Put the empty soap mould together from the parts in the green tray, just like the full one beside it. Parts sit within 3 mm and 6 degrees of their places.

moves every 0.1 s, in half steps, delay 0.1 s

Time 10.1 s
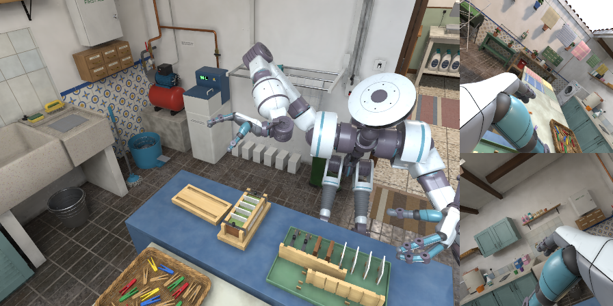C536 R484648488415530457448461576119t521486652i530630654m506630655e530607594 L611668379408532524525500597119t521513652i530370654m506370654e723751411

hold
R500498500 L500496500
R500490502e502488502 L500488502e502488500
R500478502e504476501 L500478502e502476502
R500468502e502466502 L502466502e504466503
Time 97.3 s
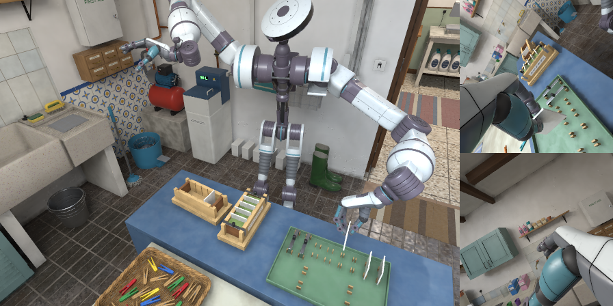C536 R391588555415530457448461576119t521486652i530630654m506630655e438542658 L594707415483593468587499452000t522452653i531433654m506432654e686667506

L406498554500504502500
L406500556e476512489
L406500556502502502500e474510487
L406498556e470512486
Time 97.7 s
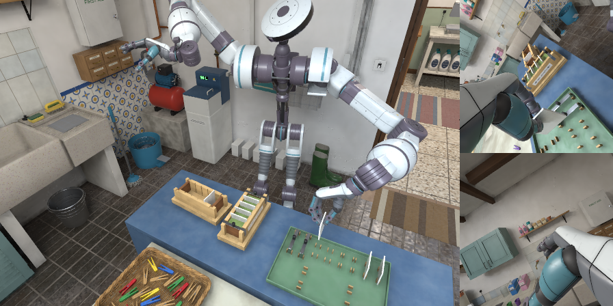C536 R391588555415530457448461576119t521486652i530630654m506630655e438542658 L574707426482593469587500450000t522452653i531433654m506432654e682670504

L406500556500502504500e466518484
L406500554500504504500e462518483
L408500554
L406500556
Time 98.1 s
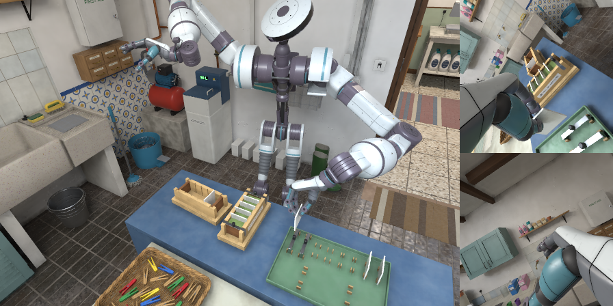C536 R391589555415530457448461576119t521486652i530630654m506630655e438542658 L554706438481593469586501449000t522452653i531433654m506432654e675673501

L406502558500502502500
L406500556500504502500
L406498554e441512477
L406500554502502502500e439510477
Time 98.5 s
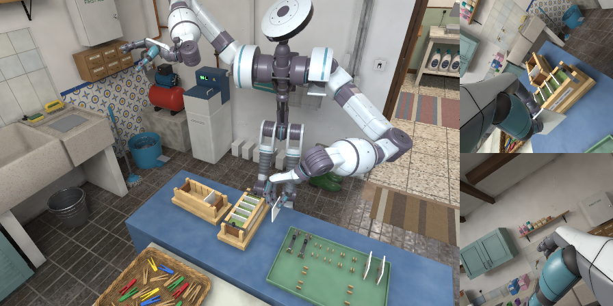C536 R391588555415530457448461576119t521486652i530630654m506630655e438542658 L534706449480593470585502448000t522452653i531433654m506432654e664677496

L406498556
L406500558500502502500
L406500556500502502500
L406500556500502502500
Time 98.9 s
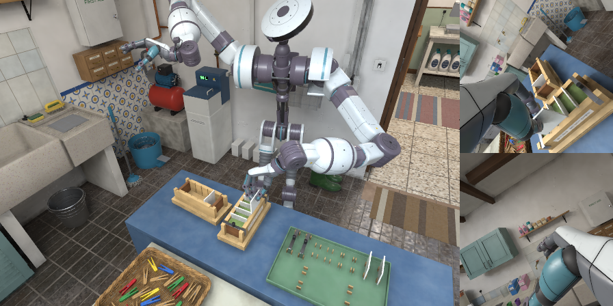C536 R391588555415530457448461576119t521486652i530630654m506630655e438542658 L514706461479593471585503447000t522452653i531433654m506432654e650680492

L406498554500502502500
L408500556500504502500
L408500556e420506492
L406500556500502502500e419504494
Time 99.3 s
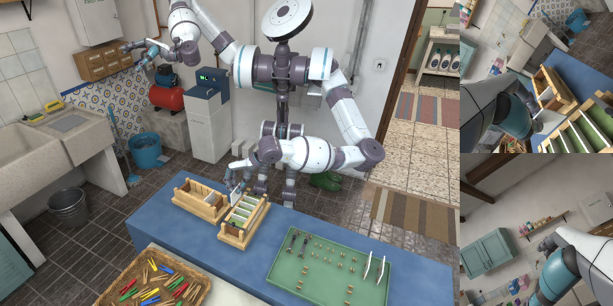C536 R391588555415530457448461576119t521486652i530630654m506630655e438542658 L495706472478593472584503445000t522452653i531433654m506432654e633683489

L406498556e415504496
L406500556500502502500e413508501
L408500554e414506503
L414502551500502502500
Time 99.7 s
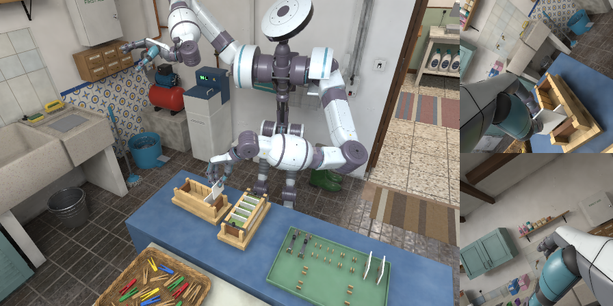C536 R391588555415530457448461576119t521486652i530630654m506630655e438542658 L475706483477593473583504444000t522452653i531433654m506432654e615683488

L423508548500502502500
L450518532
L476526515
L494522503
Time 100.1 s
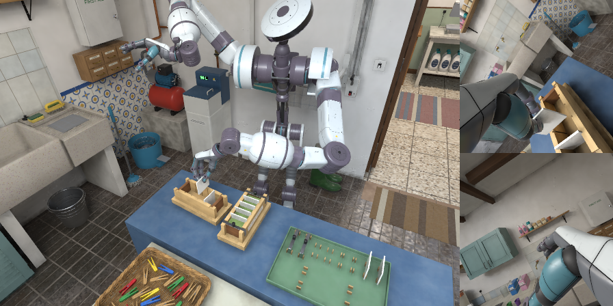C536 R391588555415530457448461576119t521486652i530630654m506630655e438542658 L459708493476593473582505444000t522452653i531433654m506432654e600685490

hold
hold
hold
L498506502500502502500
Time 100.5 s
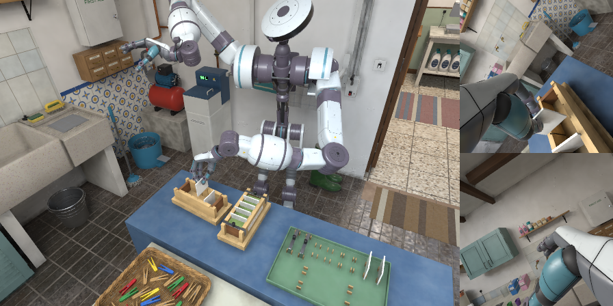C536 R392588555415530457448461576119t521486652i530630654m506630655e438542658 L458711493476593473582505444000t522452653i531433654m506432654e600686490

L500512502498502502500
L500516502498502502500
L500512500498502502500
L500508500
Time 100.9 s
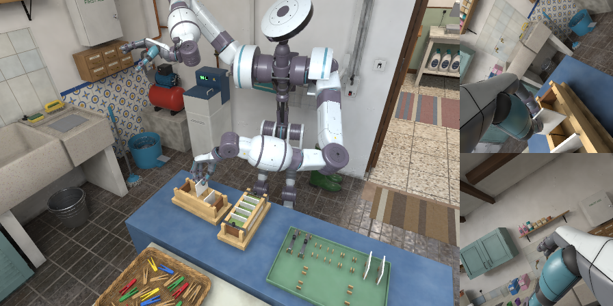C536 R391588555415530457448461576119t521486652i530630654m506630655e438542658 L458713493474593473582506443000t522452653i531433654m506432654e600688491

hold
hold
hold
L500504500
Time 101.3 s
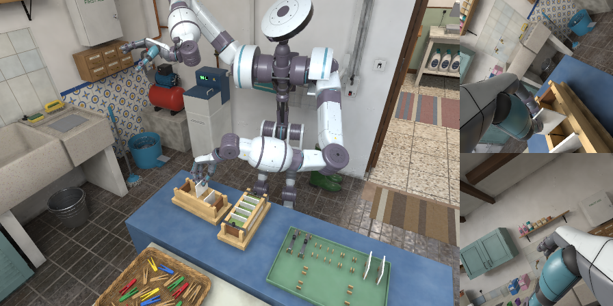C536 R391588555415530457448461576119t521486652i530630654m506630655e438542658 L458714493474592472581506442000t522452653i531433654m506432654e601688491

L500506500500500498500
L500508500
L498506500
L500508502
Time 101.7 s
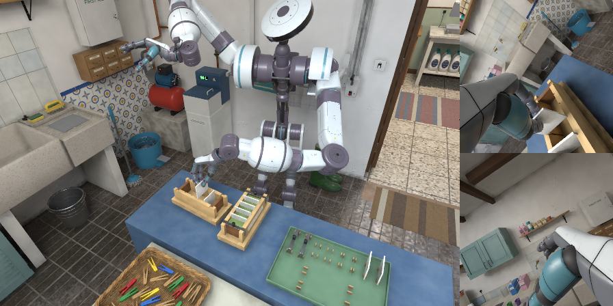C536 R391588555415530457448461576119t521486652i530630654m506630655e438542658 L458715493475593472581505442000t522452653i531433654m506432654e600688491

L500508500
L500506500
hold
hold
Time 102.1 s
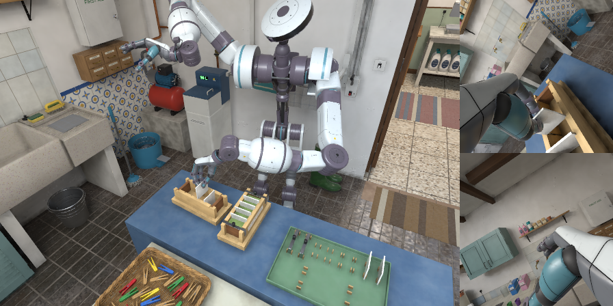C536 R391588555415530457448461576119t521486652i530630654m506630655e438542658 L458716493475593472581505442000t522452653i531433654m506432655e600689492

L500504500m500508496
L500508500
L500516500
L500522500
L500530500
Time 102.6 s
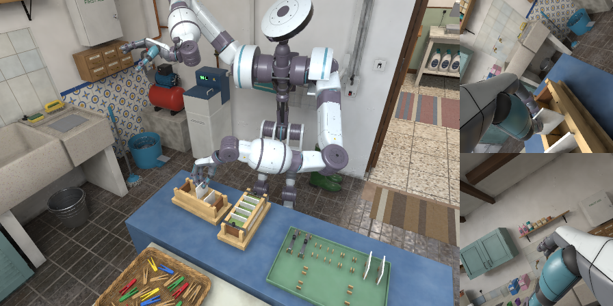C536 R391588555415530457448461576119t521486652i530630654m506630655e438542658 L458718493475593472581505442000t522452653i531433654m506433654e601690492

L500534500
L500534500
L500534500
L500528500
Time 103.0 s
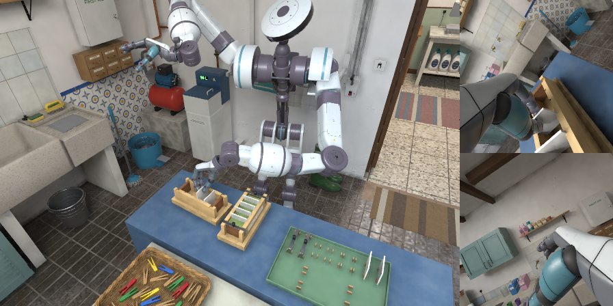C536 R391588555415530457448461576119t521486652i530630654m506630655e438542658 L458725493475593472581505442000t522452653i531433654m506433654e601693494

L500524500
L500518500
L500514500
hold
